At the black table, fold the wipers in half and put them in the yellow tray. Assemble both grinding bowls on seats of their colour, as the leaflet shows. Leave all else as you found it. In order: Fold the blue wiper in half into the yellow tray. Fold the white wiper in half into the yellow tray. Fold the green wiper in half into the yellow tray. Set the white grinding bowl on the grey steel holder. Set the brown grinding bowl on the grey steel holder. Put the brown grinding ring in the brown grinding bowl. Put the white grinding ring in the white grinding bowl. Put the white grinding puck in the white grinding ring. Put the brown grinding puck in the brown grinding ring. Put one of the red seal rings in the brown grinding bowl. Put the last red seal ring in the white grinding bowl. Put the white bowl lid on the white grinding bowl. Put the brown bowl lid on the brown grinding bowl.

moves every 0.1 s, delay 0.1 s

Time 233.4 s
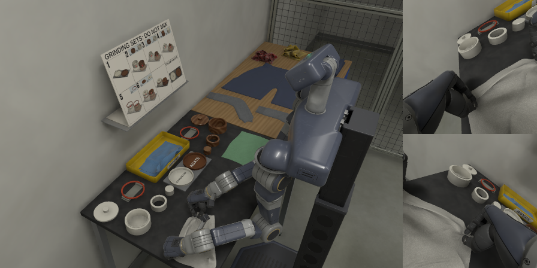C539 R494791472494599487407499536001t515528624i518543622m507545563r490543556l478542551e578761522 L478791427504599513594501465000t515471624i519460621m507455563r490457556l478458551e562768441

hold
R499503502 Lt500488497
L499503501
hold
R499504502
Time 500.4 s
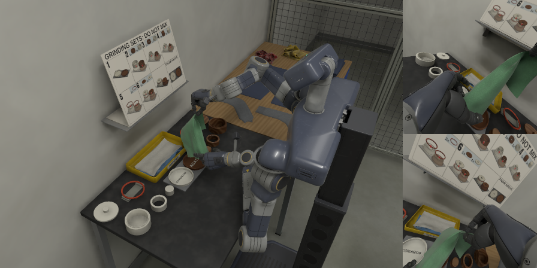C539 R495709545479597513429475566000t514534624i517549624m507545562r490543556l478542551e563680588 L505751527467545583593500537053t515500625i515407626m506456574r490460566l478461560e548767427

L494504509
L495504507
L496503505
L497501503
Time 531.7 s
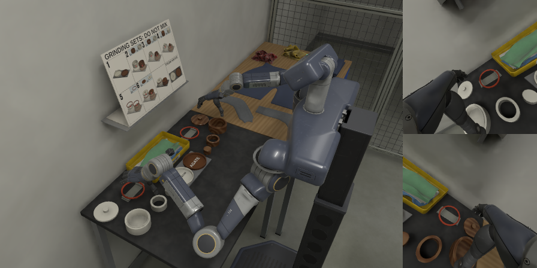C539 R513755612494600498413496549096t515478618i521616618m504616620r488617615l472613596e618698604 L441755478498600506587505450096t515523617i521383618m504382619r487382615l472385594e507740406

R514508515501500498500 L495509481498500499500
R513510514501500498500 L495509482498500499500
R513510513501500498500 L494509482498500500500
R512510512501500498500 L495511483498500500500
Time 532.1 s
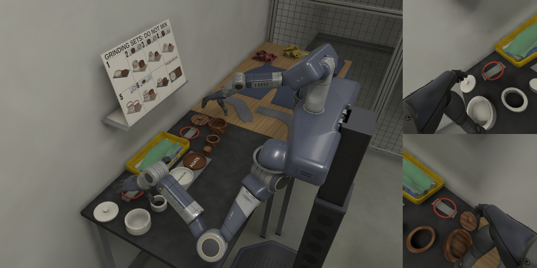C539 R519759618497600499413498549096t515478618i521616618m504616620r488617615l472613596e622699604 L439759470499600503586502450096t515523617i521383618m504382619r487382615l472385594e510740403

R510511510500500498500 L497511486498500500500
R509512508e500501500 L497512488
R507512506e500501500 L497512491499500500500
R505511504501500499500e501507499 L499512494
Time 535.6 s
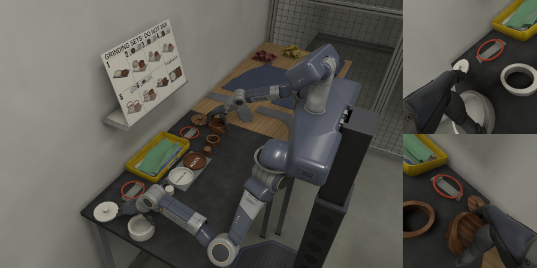C539 R524786624500600500413500549096t515485622i521608623m504607624r487609621l472598606e621713601 L437784463502600499587498451096t517525616i521383618m504382619r487382615l472385594e519748404

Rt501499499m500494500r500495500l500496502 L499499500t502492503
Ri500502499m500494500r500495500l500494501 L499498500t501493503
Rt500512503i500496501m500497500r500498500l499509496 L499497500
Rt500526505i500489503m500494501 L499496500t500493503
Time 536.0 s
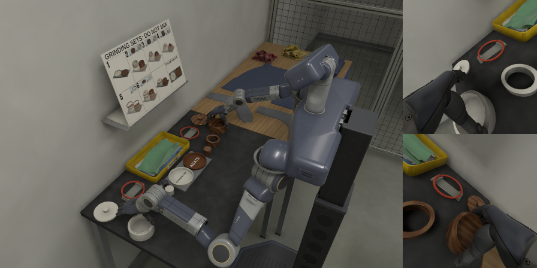C539 R523786624501600500413501549096t515485621i521608623m504603625r487602622l473590609e621713601 L437783463501600500587499450096t519524616i521383618m504382619r487382615l472385594e520749404

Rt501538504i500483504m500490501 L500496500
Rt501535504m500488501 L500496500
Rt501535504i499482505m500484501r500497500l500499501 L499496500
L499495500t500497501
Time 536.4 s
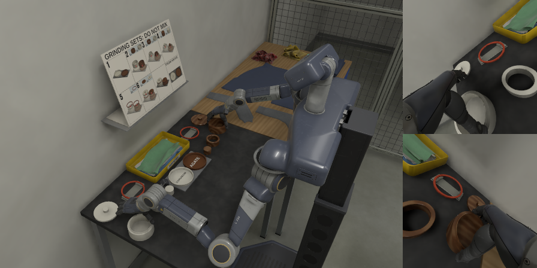C539 R524786624501600500413501549096t515491623i521605623m504604625r487602622l472600605e622713601 L437782463500600500587500450096t520521617i521383618m504382619r487382615l472385594e520749404

L500495500t501499501
Rt502538504m501485500r500496501 L501494500t497503499
L501493500t496505498
L501492500t496504498
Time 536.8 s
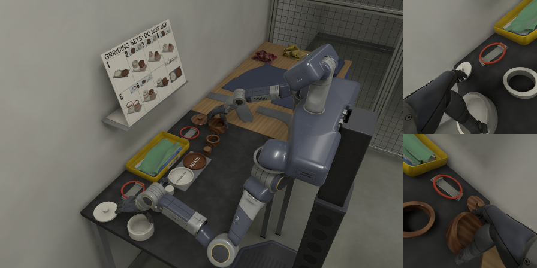C539 R524786624501600500413501549096t515488623i521606624m503603625r487599622l472597606e622713601 L436780463500600500587501450096t519519619i521383618m504382619r487382615l472385594e519748404

L501492500
L501492499e495494496
L500492499e495494496
L500493499t500501500
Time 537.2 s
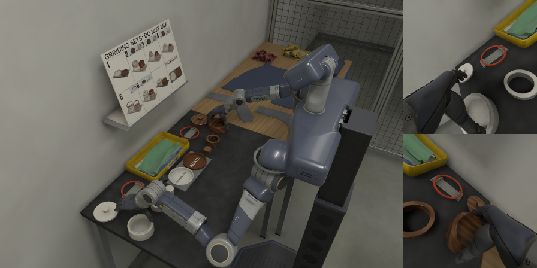C539 R524786624501600500413501549096t515488623i521606624m503603625r487599622l472597606e622713601 L436776463500600500587501450096t515523617i521383618m504382619r487382615l472385594e518747403

L501495501
hold
hold
hold
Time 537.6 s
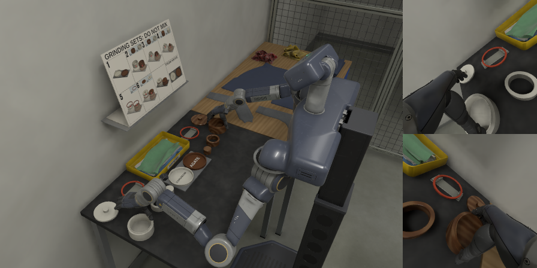C539 R524786624501600500413501549096t515488623i521606624m503603625r487599622l472597606e622713601 L436774463500600500587501450096t515523617i521383618m504382619r487382615l472385594e517746402

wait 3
L500500500
Rt503538504i498481504
hold
hold
L501500499
L502500497
L503500496
L503500495
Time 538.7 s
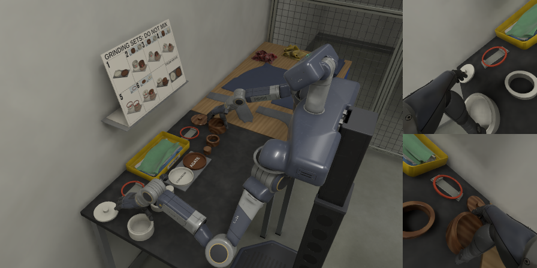C539 R524786624501600500413501549096t515488623i521605624m503603625r487599622l472597606e622713601 L437774462499600500587501450096t515523617i521383618m504382619r487382615l472385594e517746402

L504500495
L504500495
L503500495
L503500495
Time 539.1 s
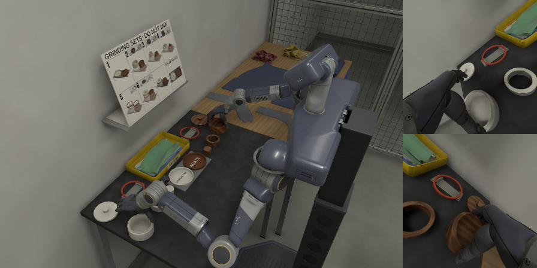C539 R524786624501600500413501549096t515488623i521605624m503603625r487599622l472597606e622713601 L438774460499600500587501450096t515523617i521383618m504382619r487382615l472385594e519747401

L504500495
L504500495
L503501495
L503501495
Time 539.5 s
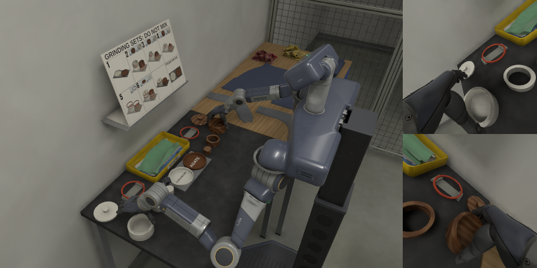C539 R524786624501600500413501549096t515488623i521605624m503603625r487599622l472597606e622713601 L439775458499600500587501450096t515523617i521383618m504382619r487382615l472385594e521747400

L503501496
Rt502537504m502486500 L503501497
L502502498499501499500
hold
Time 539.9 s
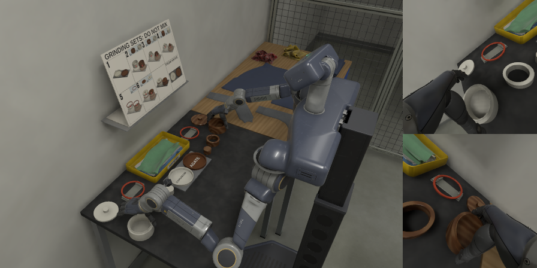C539 R524786624501600500413501549096t515488623i521605624m504603625r487599622l472597606e622713601 L440775457500600500587500450096t515523617i521383618m504382619r487382615l472385594e523748400

L500502499500500500500
L500503499
L501505499
L501505500
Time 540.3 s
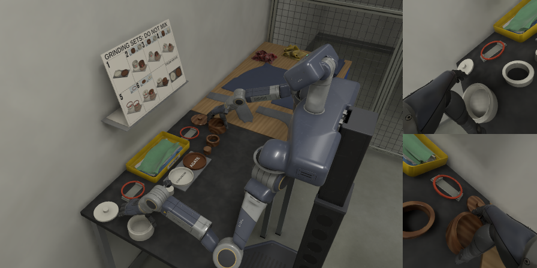C539 R524786624501600500413501549096t515488623i521605624m504603625r487599622l472597606e622713601 L440777456500600500586500450096t515523617i521383618m504382619r487382615l472385594e523748400

L500505500
L500505500
L501506500
L501506499
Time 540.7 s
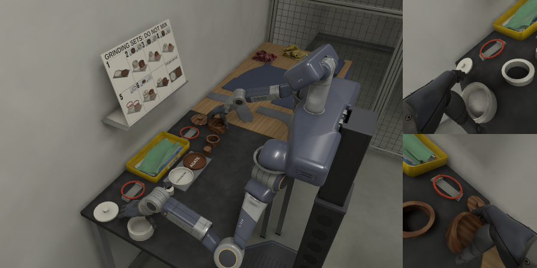C539 R524786624501600500413501549096t515488623i521605624m504603625r487599622l472597606e622713601 L440779456500600500587500450096t515523617i521383618m504382619r487382615l472385594e524749400

L501505499
L500505500
L500505500
Rt503536504i498482504 L501505500
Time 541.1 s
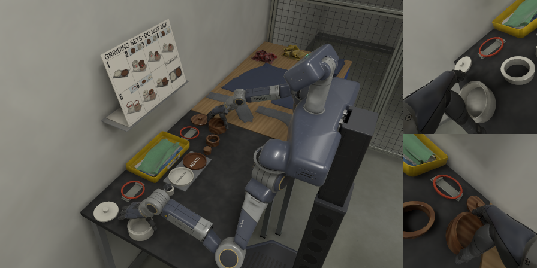C539 R524786624501600500413501549096t515488623i521605624m504603625r487599622l472597606e622713601 L440782456500600500587500450096t515523617i521383618m504382619r487382615l472385594e525750401

L501505500
L501505500
L500506500
L500505499
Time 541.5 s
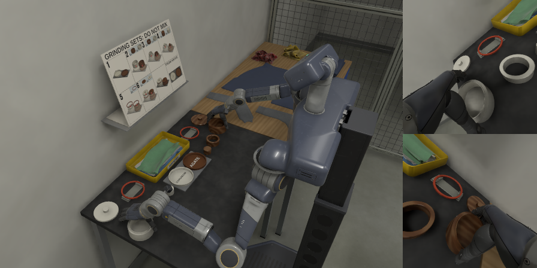C539 R524786624501600500413500549096t515488623i520605624m504603625r487599622l472597606e622713601 L440784456500600500587500450096t515523617i521383618m504382619r487382615l472385594e526751402

L501504500
L501503500
L500503500
hold
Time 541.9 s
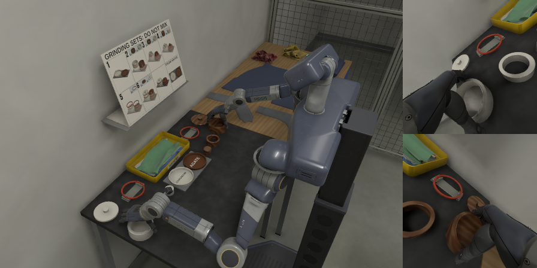C539 R524786624501600500413500549096t515488623i520605624m504603625r487599622l472597606e622713601 L440786456500600500587500450096t515523617i521383618m504382619r487382615l472385594e527752402

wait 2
Rt502535504r501496501 Lt500495503i500506504m500505503r500506504l500505504
hold
Li500508504m500505503r500506503l500505504
Rr500497500 Li500508504m500505503r500506503l500504503
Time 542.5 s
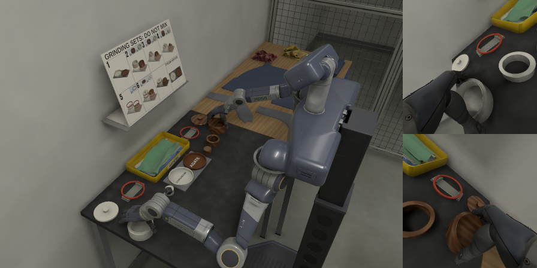C539 R524786624501600500413500549096t515488623i520605624m504603625r487599622l472597606e622713601 L440786456500600500587500450096t515520619i521387621m504386621r488386618l472389597e527752402

Lt500499500m500505503r500506503l500504503
Lt500495503i500505502m500505503r500505502l500507504
Li500501500m500505501r500505501
Lt500495503m500506501r500505500l500503502
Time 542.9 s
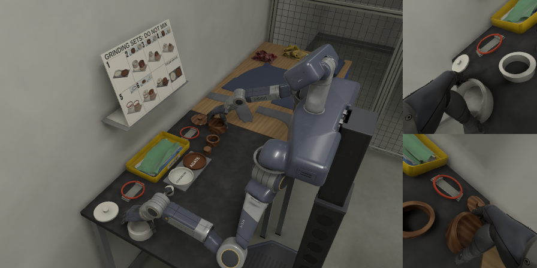C539 R524786624501600500413500549096t515488623i520605624m504603625r487599622l472597606e622713601 L440786456500600500587500450096t515517621i521393624m504392625r488393622l472395602e527752402

L501500499t500497501m500505500r500505500l500499500
Li500499500m500505500r500505500
Lt500490503i500502501m500501500r500501500l500503501
Lt500476506i500510503m500504501
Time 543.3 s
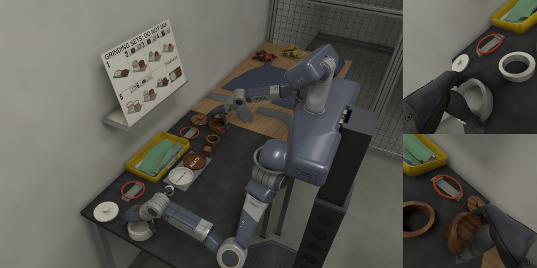C539 R524786624501600500413500549096t515488623i520605624m504603625r487599622l472597606e622713601 L440786456500600500587500450096t515517621i521392623m504397625r488400622l472397603e527752402

Lt501463507i499518504m500508501
Lt501459506i499518504m500511501
Rt501534504m501485500r501496501 Lm500512500
Lm500513500r500501500
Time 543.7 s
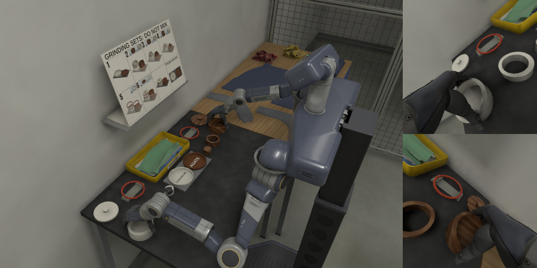C539 R524786624501600500413500549096t515488623i520605624m504603625r487599622l472597606e622713601 L441786456501600500586499450096t514513622i522395624m504396625r488399622l472400604e527752402

Li499517504r500506501
Lm501514501
hold
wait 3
R500498499500501500500e499496501 L500498500
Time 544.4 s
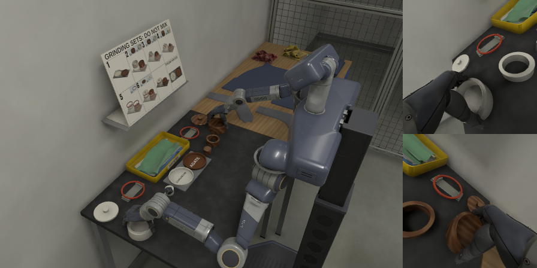C539 R524786624501600500413500549096t515488623i520605624m503603625r487599622l472597606e622713601 L441786456500600500586500450096t516511623i522395624m504396625r487401622l472400604e527752402

R500493499 L500494500t499465504r501504501
R500488500500501501500 L500488500e494494496
R501482500 L501482500e493493495
R502480498t499533504i499482504r500497500 L502479500500499501500e492493496
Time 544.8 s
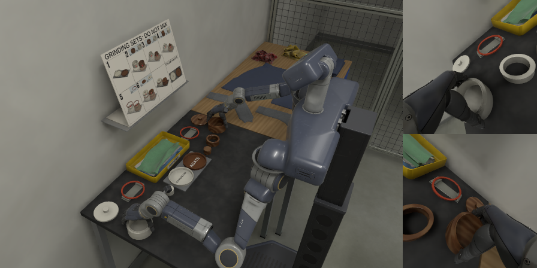C539 R523783624500600500413500550096t516488623i520605624m503603625r487599622l472597606e622711602 L440784457501600500586499450096t516510624i522394624m504396626r487400622l472400604e526751401

R501480497 L503477502t498467504i498518504
R500482497 L504477506
R500484496 L505480510
R499486494 L506483512
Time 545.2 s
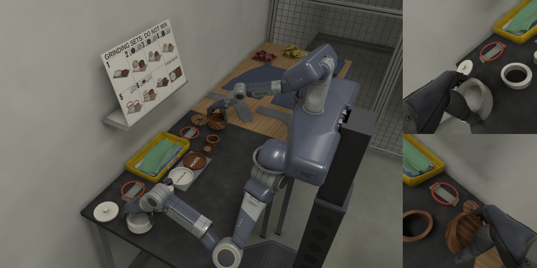C539 R523775623500600500413500550096t516488623i520605624m503603625r487599622l472597606e623708602 L441775459500600500587500451096t515511624i521394624m504396626r487400622l472400604e523749400

R499487493t498533504m502485501r501496501 L507484513
R499490492 L508488513
R500494493 L508493513
R499496493e497497501 L508496513
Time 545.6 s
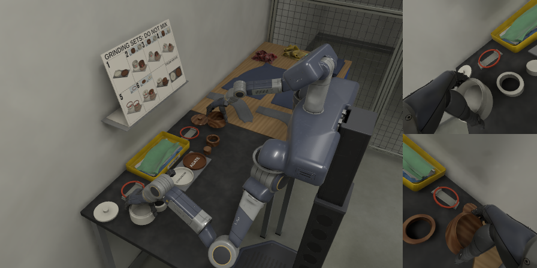C539 R522771620500600500414500550096t516488623i520605624m504603626r487599622l472597606e623706603 L444770465500600500587500451096t515511624i521394624m504396626r487400622l472400604e520747401

R499496493e497497501 L508497513
R499496493e496498501 L508497513
R499497492e495499501 L509497513
R498497492t497533504r501497500e495499501 L509497514
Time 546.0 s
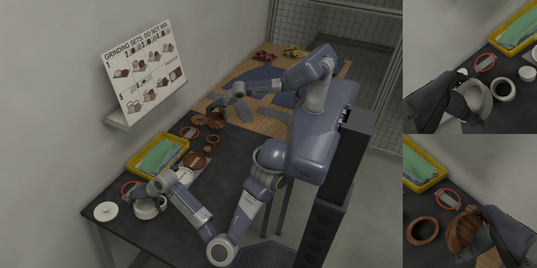C539 R521771617500600500414500550096t516488623i520605624m504603626r487599623l472597606e623705603 L447770471500600500587500451096t515511624i521394624m504396626r487400622l472400604e519748403

R498497492e495500501 L509497515
R498497492e496499501 L509497515
R498497491 L510497515t498468504m501515501
R499497491 L510497515
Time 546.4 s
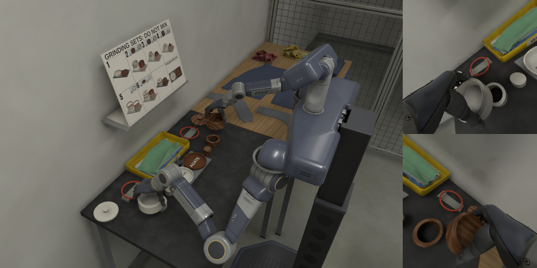C539 R520770614500600500414500550096t514488623i521605624m504603626r487599622l472597606e622705603 L450770478500600500587500451096t515511624i521394624m504396626r487400622l472400604e517748406

R499497491t500532505r500496501 L510497515
R498497491 L510497515e493498507
R498497491 L510497516e492498507
R498497491 L510497516e492499508
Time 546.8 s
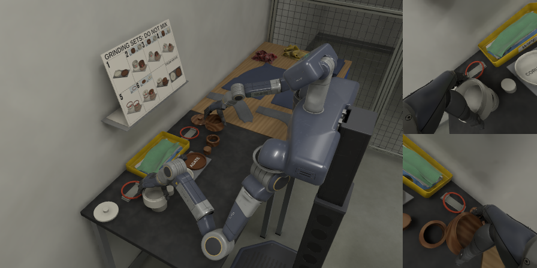C539 R519770610500600500414500550096t514491624i520602625m504601626r487598623l472597606e620705603 L454770485500600500587500451096t515511623i521395624m504396626r487400622l472400604e515749409

R498500490t503528499i501488502m500491499r500499499l500498501 L510497516e493499509
R498500490t503519496i501492500m499495498l500497501 L510497517e493499510
R499500492t501476497i501510497m499495499r500499499l500495502 L508498514e494499508
Rt499477498i501513497m499495500r500497499l500498501 L505498506e496499504
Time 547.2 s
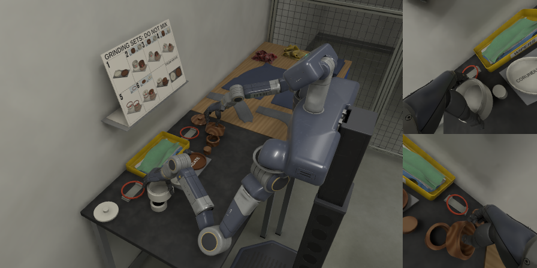C539 R517769607500600500413500550038t516531626i520582628m504585625r487595622l472594607e619705603 L458769492500600500587500450096t515511623i521395624m504396626r487400622l472400604e513749413

Rt499490498i501509497m500495500r500496500l500492502 Le498499501
Rt500496498i500499499m500495500r500495500l501491501 L501497499
Rt500503500i500496500m500495500r500495500
Rt500504500i500494500m500495500r500496500l500495500
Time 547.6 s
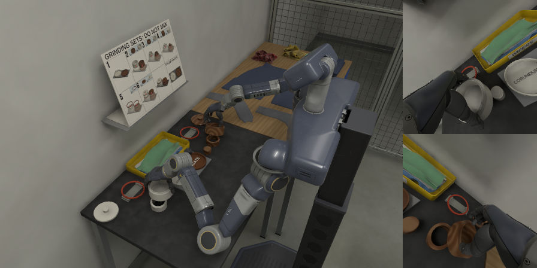C539 R517769606500600500413500550061t515510624i521593625m504579625r487590622l473585609e618705603 L459769493500600500587500451096t514511623i521395624m504396626r487400622l472400604e512749414

Rt500505500m500495500r500495500l500494500
Rt500504500i500495500m500495500r500495500 Lt499469504i497518504r502505501
R501499499t500504500i500495500m500496500r500495500l500495500
Ri500495500m500496500r500495500l500495500
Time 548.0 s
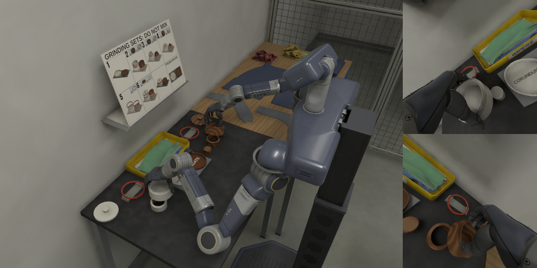C539 R517770606500600500413500550050t515515624i521586625m504572625r487583622l473578609e618705603 L459770493500600500587500451096t515511623i521395624m504396626r488400622l472400604e512749414

Rt500504500i500495500m500496500r500495500l500495500
Rt500504500i500495500m500496500r500495500l500495500
Rt500504500i500495500m500496500r500495500l500495500
Rt500504500i500495500m500496500r500495500l500495500
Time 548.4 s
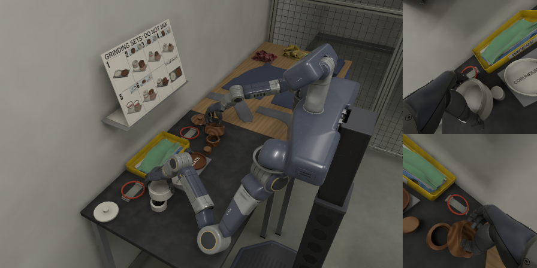C539 R517769606500600500413500550039t515520624i521580625m504567625r487577622l473572609e618705603 L459770493500600500587500451096t515511623i521395624m504396626r488400623l472400604e512749414

Rt500504500i500495500m500496500r500495500l500495500
Rt500504500i500495500m500496500r500495500l500495500
Rt500504500i500495500m500496500r500495500l500495500
Rt500505500i500495500m500495500r500495500l500495500
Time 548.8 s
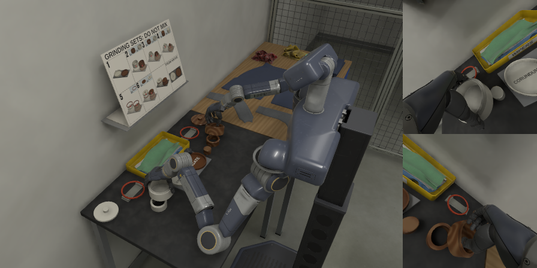C539 R517769606500600500413500550029t515524624i521573625m504562625r488571622l472565609e618705603 L459770493500600500587500451096t515511623i521395624m504396626r488400623l472400604e512749414

Rt500505500i500495500m500495500r500495500l500495500
Rt500505500i500495500m500495500r500495500l500495500
Rt500505500i500495500m500495500r500495500l500495500
Rt500505500i500495500m500495500r500495500l500495500
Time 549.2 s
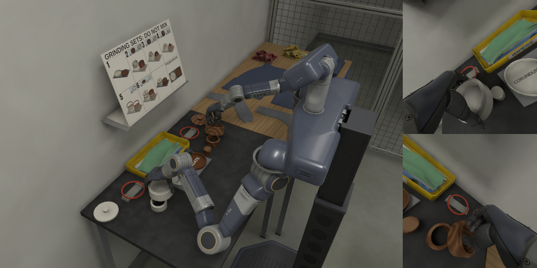C539 R517769606500600500413500550016t516530625i521567625m504556625r488564622l472559609e618705603 L459770493500600500587500451096t515511623i521395624m504396626r488400623l472400604e512749414

Rt499505500i500495500m500495500r500495500l500495500
Rt499505500i500495500r500494500
Rt500505500i500495500r500494500 Lt499470504i499518503r501504500
Rt500499500i500498500m500507500r500502500l500504500
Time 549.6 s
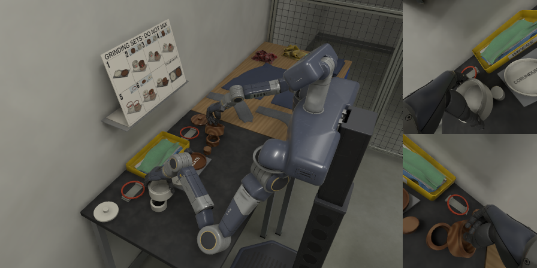C539 R517769606500600500413500550004t515536625i521560625m504551625r487557622l472553609e618705603 L459770493500600500587500451096t515511623i521395624m504396626r488400622l472400604e512749414

Rt500488500i500508500m500514500r500508499l499515500 L503497502
R502499500499499501500t500480500i500517500m500524501r500519500l500520501 L504497505
R502499502498498501500t500475500i500520500m500522500r500522500l500523501 L506498508r501505501
R502499503497498501500t500474500i500526500m500522501r500526500l499525499 L508498511
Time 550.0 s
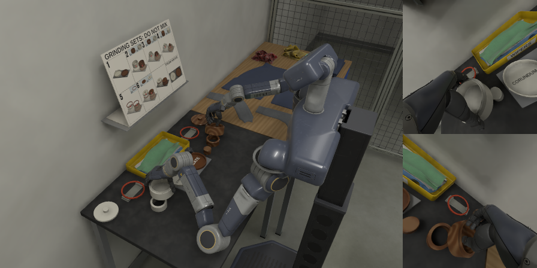C539 R517769606499600499413500549033t515523625i521571626m504570626r487570622l471571610e619705603 L460769495500600500587500450096t514511623i521397624m504397626r488401622l472400604e512749415

R502499503496497501500t500473500i500527500m500523501r500522501l500525494 L509498513
R502499503496497502500t500476497i500522498m500525500r500523499l500520492 L509498514
R502498503496497502500t500478493i500520493m500528493r500522495l500523486 L510498515
R503498503496497502500t500481490i500517490m500523490r500521491l501519487 L510498515
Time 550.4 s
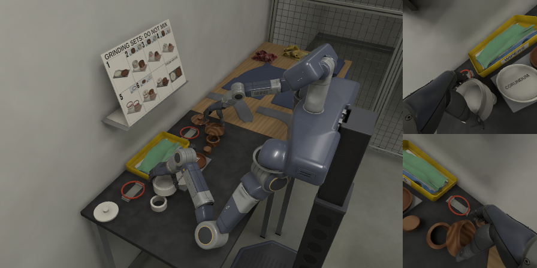C539 R518769608498600493411501545096t515489623i521603625m504601626r487601622l472599605e621706603 L463770501500600500587500451096t515511623i521397624m504397626r488401622l472400604e510749419

R503499504496497502500t498486492i500516491 L510498514
R502499503495497502500t499493495i500511493m500508495r500510495 L510499514e493497509
R502499503495497502500t501498498i500505497l499504497 L509499514e493496509
R503500503495496502500t501499499 L509498514e494497511
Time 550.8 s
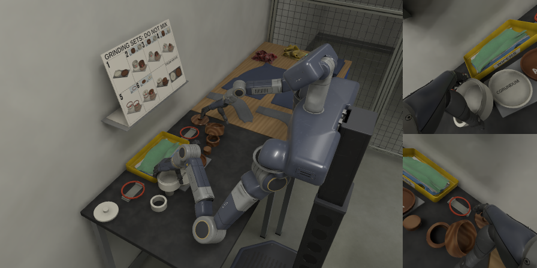C539 R518769609495599486409502541096t514473615i521621616m504621616r487620613l473613596e623707602 L467770508500600500587500451096t515511623i521397624m504397626r488401622l472400604e508749423

R503500504495496502500r500501499l499504497 L509498514e495498512
R502499504496497502500l499503497 L509499514e495499512
R502499504495497502500 L509500514e495498512
R502500504495496502500 L509500514e496498512
